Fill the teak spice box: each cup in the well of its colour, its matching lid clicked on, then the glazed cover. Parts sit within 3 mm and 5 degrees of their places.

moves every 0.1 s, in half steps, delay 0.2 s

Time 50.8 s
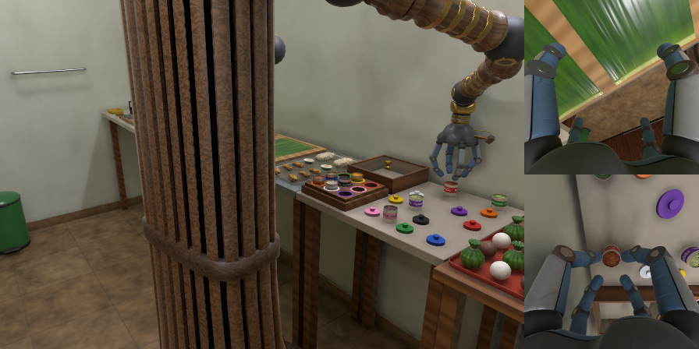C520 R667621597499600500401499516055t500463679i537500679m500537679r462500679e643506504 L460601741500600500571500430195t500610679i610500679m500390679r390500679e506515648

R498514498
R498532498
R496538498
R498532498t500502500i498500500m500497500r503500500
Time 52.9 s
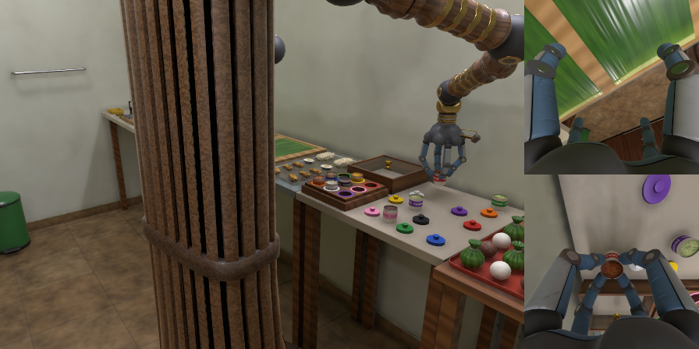C520 R653619597501600500401500516037t500471679i531500679m500527679r474499678e645505501 L460601741500600500571500430195t500610679i610500679m500390679r390500679e506515648

R394478501
R392480499e493498524
R392484499e491500530
R394488501e487508535
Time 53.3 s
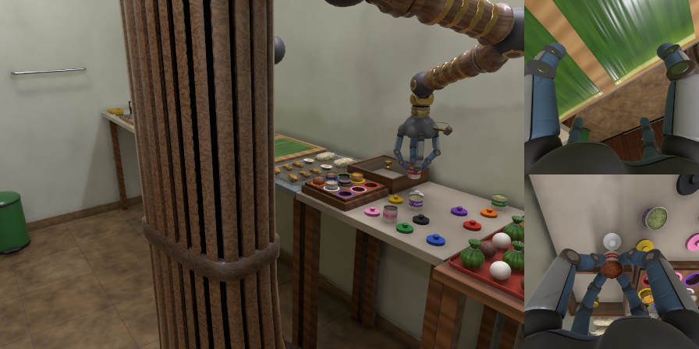C520 R630613598501600500401501516036t500471679i530500679m500527679r474499678e645502502 L460602741500600500571500430195t500610679i610500679m500390679r390500679e506515648

R396496500e484514539
R404502500
R428514499
R456520498
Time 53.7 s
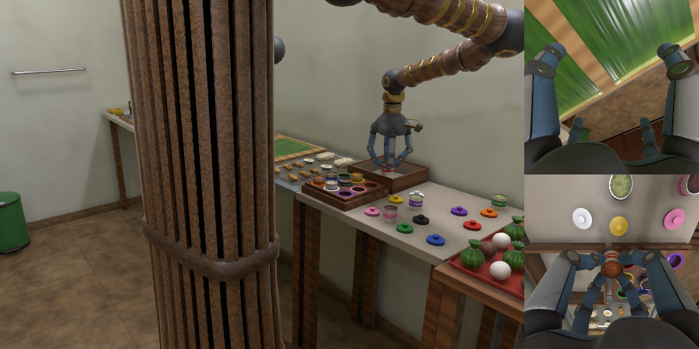C520 R606611598501600500401501516036t500471679i530500679m500527679r474499678e643502508 L460601741500600500571500430195t500610679i610500679m500390679r390500679e506515648

R482514497
R496504496
hold
R500498496
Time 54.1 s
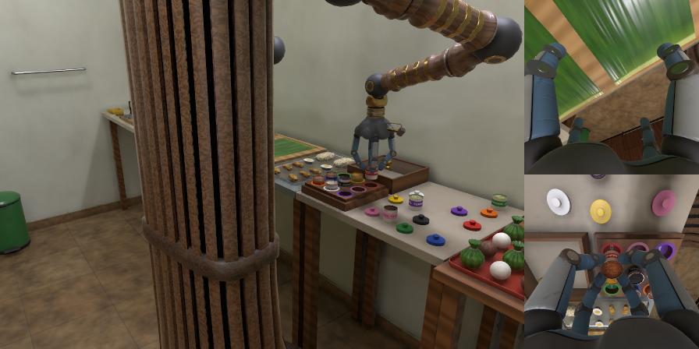C520 R595614599500600500401500516036t500471679i530500679m500527679r474499678e641506512 L460602741500600500571500430195t500610679i610500679m500390679r390500679e506515648

hold
Rm502477488r518502491
hold
R502498496
hold
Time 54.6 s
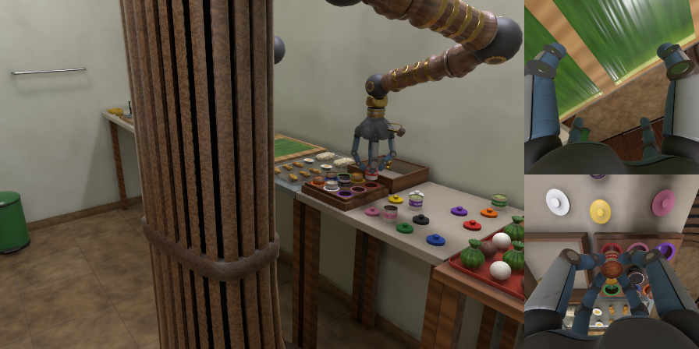C520 R595614598500600500401500516036t500471679i530500679m500527679r474500678e641506512 L460602741500600500571500430195t500610679i610500679m500390679r390500679e506515648

hold
hold
R500518498
R498538498
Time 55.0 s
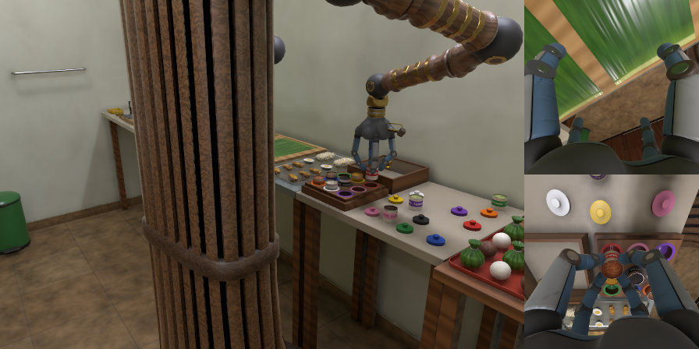C520 R595614598500600500401500516036t500471679i531500679m500527679r474500678e641506512 L460602741500600500571500430195t500610679i610500679m500390679r390500679e506515648

R498540498
R502532498
R500526496
R500520496e492508510
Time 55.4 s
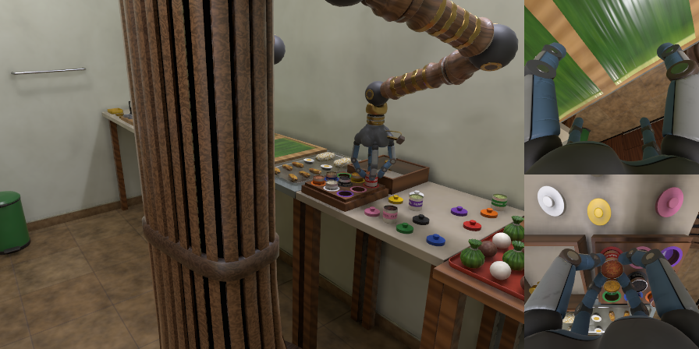C520 R595621598500600500401500516036t500471679i531500679m500527679r474500678e639510512 L460602741500600500571500430195t500610679i610500679m500390679r390500679e506515648

R500514498
R500508498t500512495i484499493m501482491r513501494
R500504498t500504498i494500498m501494497r504500498
R500502498t500499500i501500500m500501500r499500500
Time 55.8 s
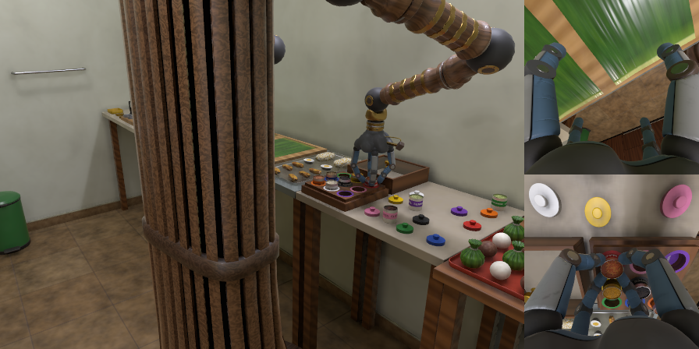C520 R595626598500600500401500516036t500471679i531500679m500527679r474500678e638512513 L460602741500600500571500430195t500610679i610500679m500390679r390500679e506515648

Rt500499500i501500500m500501500r499500500
Rt500498500i502500500m500502500r499500500
Rt500498500i502500500m500502500r498500500
Rt500494500i506500500m500507500r493500500
Rt500494500m500508500r491500500
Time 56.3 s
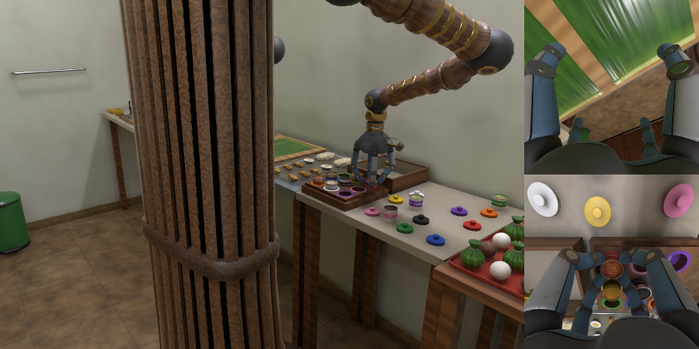C520 R595627598500600500401500516041t500469679i533500679m500529679r472500679e638513513 L460602741500600500571500430195t500610679i610500679m500390679r390500679e506515648

Rt500496500i503500500m500506500r493500500
hold
R500496496i499500500
R500480496
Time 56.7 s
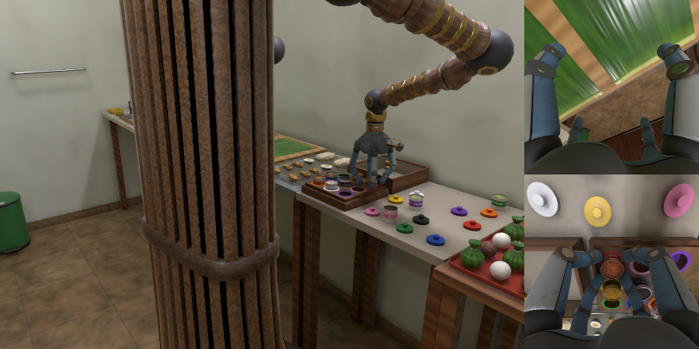C520 R595627598500600500401500516054t500463679i538500679m500537679r464500679e638513513 L460602741500600500571500430195t500610679i610500679m500390679r390500679e506515648

R500466494
R501462482
R502466464
R503474434
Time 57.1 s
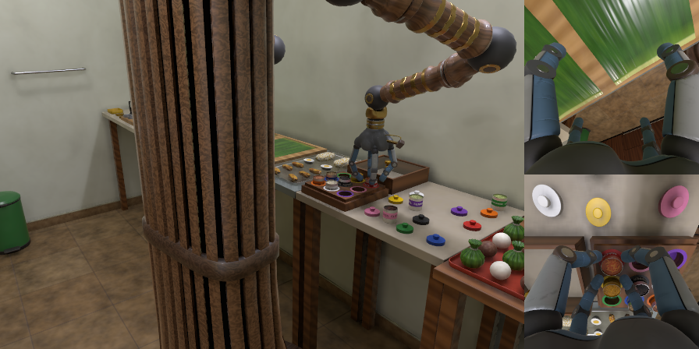C520 R595623598500600500401500516054t500463679i537500679m500537679r464500679e639511512 L460602741500600500571500430195t500610679i610500679m500390679r390500679e506515648

R502484408e527482435
R504490396
R505496394
R505502394
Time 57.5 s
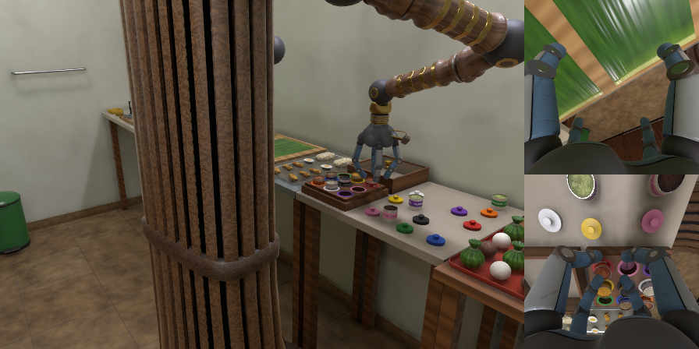C520 R596617585500600500401500516054t500463679i537500679m500537679r463500679e644507501 L460602741500600500571500430195t500610679i610500679m500390679r390500679e506515648

R504506396
R504510398
R504512406
R503516428
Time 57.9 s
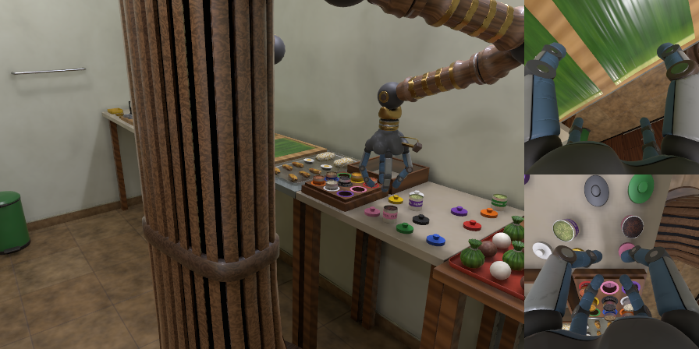C520 R597617562500600501401500516054t500463679i537500679m500537679r463500679e648505481 L460601741500600500571500430195t500610679i610500679m500390679r390500679e506515648

R502518454
R501512478
hold
hold
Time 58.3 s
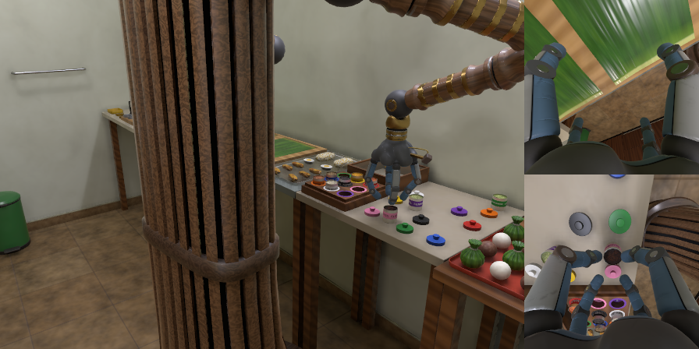C520 R597621546500600501401500516054t500463679i537500679m500537679r463500679e648504467 L460601740500600500571500430195t500610679i610500679m500390679r390500679e506515648

hold
R500514496
R502532494
R502538496e494518510
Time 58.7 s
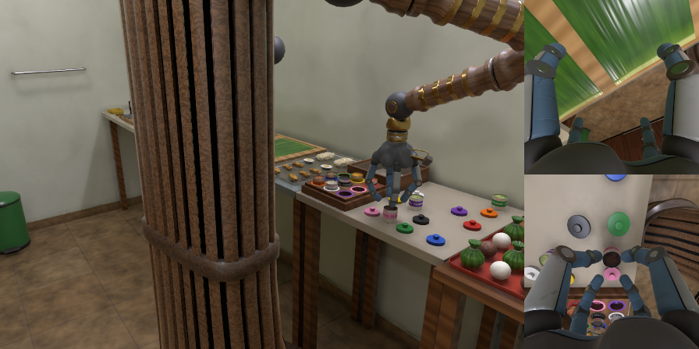C520 R598622546500600500401500516054t500463679i537500679m500537679r463500679e648505467 L460602741500600500571500430195t500610679i610500679m500390679r390500679e506515648

R500532496t500504500i497500500m500496500r503500500
R500524496t500506500i494500500m500494500r505500500
R498514498t500506500m500494500
R500508498t500506500i494500500m500493500r505500500
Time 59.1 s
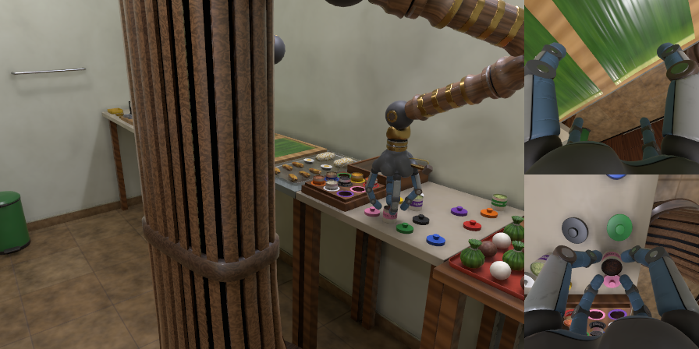C520 R598630545500600500401500516051t500465679i536500679m500536679r464500679e647509468 L460601741500600500571500430195t500610679i610500679m500390679r390500679e506515648

Rt500506500i494500500m500494500r505500500
Rt500506500i494500500m500493499r505500500
R498500498t500501499i499500499m500499499r505500500
Rt500506496i492500496m500490495r507500496
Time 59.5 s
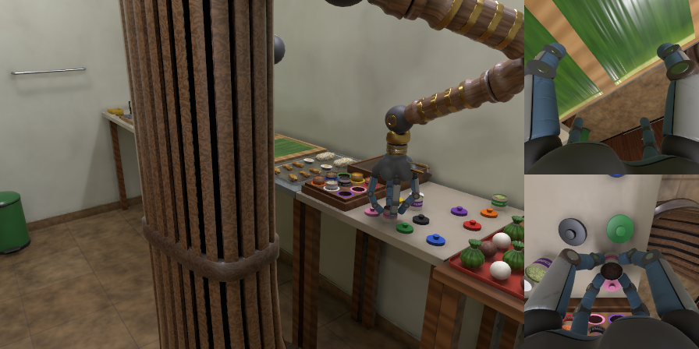C520 R598631545500600500401500516039t500471680i530500680m500530680r470500679e646510468 L460601741500600500571500430195t500610679i610500679m500390679r390500679e506515648

Rt500512494i484500492m500482491r515500492
Rt500514494i481500491m500479490r517500491
Rt500511495i485500493m500483492r514500493
R498490500
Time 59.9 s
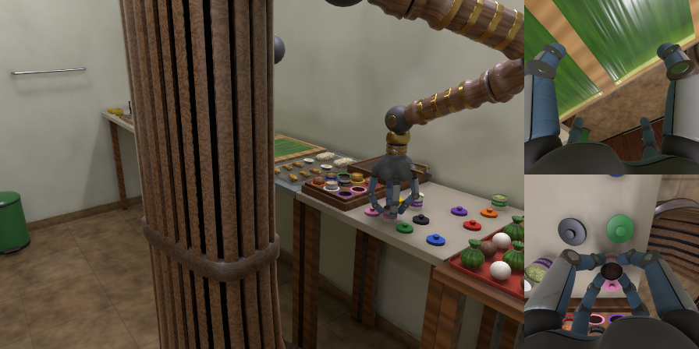C520 R598631545500600500401500516037t500472679i528500679m500529679r471500678e646510468 L460601741500600500571500430195t500610679i610500679m500390679r390500679e506515648

R498476504t500511495i485500493
R493462520m500483492
R482454545t500512494i484500492r515500493
R471454567t500513494i482500491m500480491r517500492
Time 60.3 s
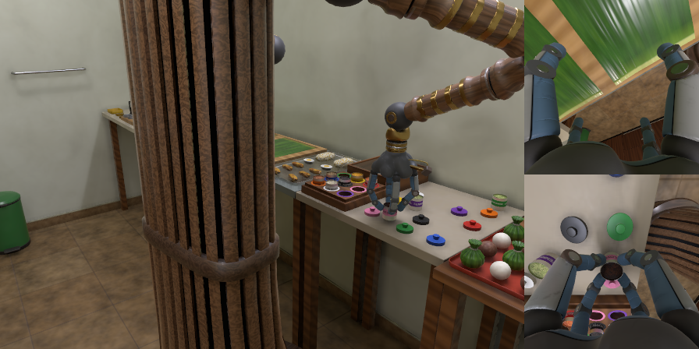C520 R598628546500600500401500516037t500472679i528500679m500529679r472500678e647509468 L460601741500600500571500430195t500610679i610500679m500390679r390500679e506515648

R468458583t500515493i480500490m500478489r519500491
R466464590i479500489r519500490
R464468592
R464472590
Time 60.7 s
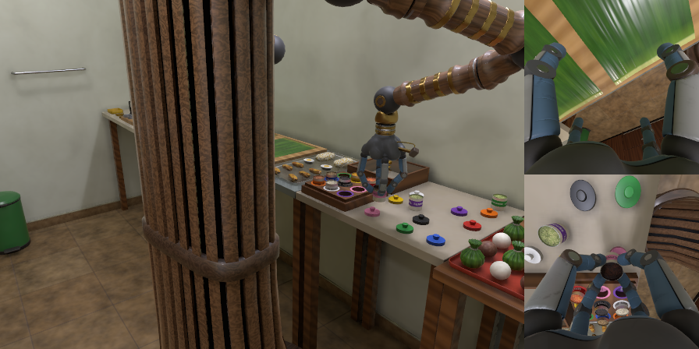C520 R592619562500600500401500516036t500473679i528500679m500529679r472500678e647507481 L460601741500600500571500430195t500610679i610500679m500390679r390500679e506515648

R466478588e478504591
R471488575e477502579
R480498553
R489504528
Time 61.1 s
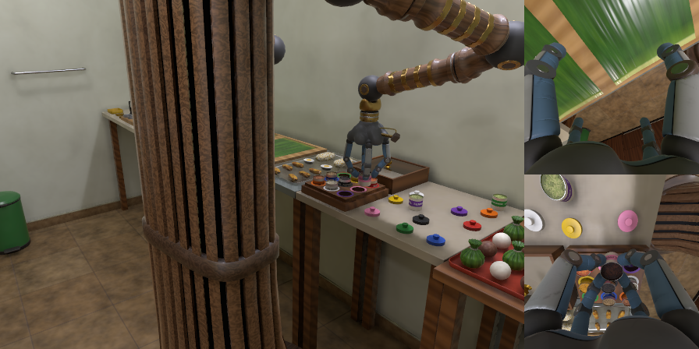C520 R584613582500600499401500516036t500473679i528500679m500529679r472500678e643509501 L460601741500600500571500430195t500610679i610500679m500390679r390500679e506515648

R496502508
hold
hold
hold
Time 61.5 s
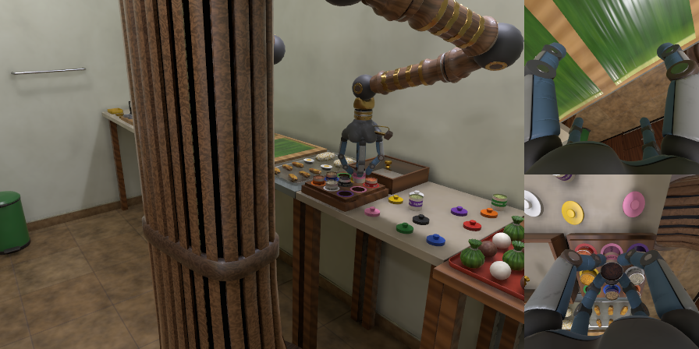C520 R582614588500600500401500516036t500473679i528500679m500529679r472500678e640510509 L460602741500600500571500430195t500610679i610500679m500390679r390500679e506515648

R498520498
R500542498
R500544496
R502532496
